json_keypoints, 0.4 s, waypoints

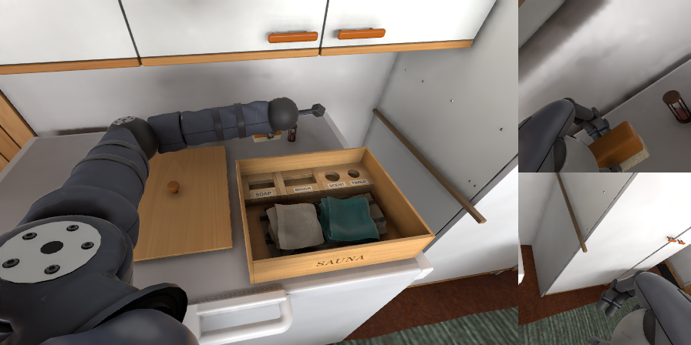R 436 -295 233, 0 0 -100, 100 0 0, 32, tips 15 23 124, 24 70 125, 6 71 125, -10 40 66, -21 39 60. L 623 398 119, 20 25 -95, -60 -73 -32, 31, tips 15 -24 124, 24 -69 125, 6 -70 125, -10 -42 57, -22 -41 51. Base. Head 37 45. Camera 117 50 545, 57 43 -71, 60 -80 0
{"right": {"points": [435.6, -295.3, 353.5, 409.6, -295.3, 233.5, 461.9, -295.5, 233.5], "thumb": [15.1, 23.2, 124.1], "index": [24.0, 70.5, 125.0], "middle": [6.3, 70.6, 125.5], "ring": [-9.6, 40.2, 65.7], "little": [-21.3, 38.9, 59.9]}, "left": {"points": [598.0, 368.4, 233.0, 607.3, 379.6, 111.2, 637.8, 417.0, 127.6], "thumb": [15.3, -23.7, 124.2], "index": [23.9, -69.4, 125.3], "middle": [6.2, -69.8, 124.7], "ring": [-9.7, -41.6, 56.6], "little": [-21.8, -41.2, 51.2]}, "base": [0.0, 0.0, 0.000], "head": [0.645, 0.784]}

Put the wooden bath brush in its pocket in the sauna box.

{"right": {"points": [435.4, -295.9, 353.5, 409.4, -295.9, 233.4, 462.1, -296.0, 233.6], "thumb": [14.9, 23.7, 124.0], "index": [24.0, 70.4, 125.0], "middle": [6.3, 70.4, 125.4], "ring": [-9.6, 40.2, 65.8], "little": [-21.2, 39.3, 60.1]}, "left": {"points": [566.9, 285.3, 261.4, 579.0, 299.8, 141.5, 602.3, 325.5, 152.5], "thumb": [17.0, -41.4, 119.5], "index": [22.8, -60.3, 123.4], "middle": [6.0, -61.7, 122.2], "ring": [-10.5, -42.3, 55.9], "little": [-21.6, -41.8, 50.5]}, "base": [-0.1, 0.0, 0.000]}
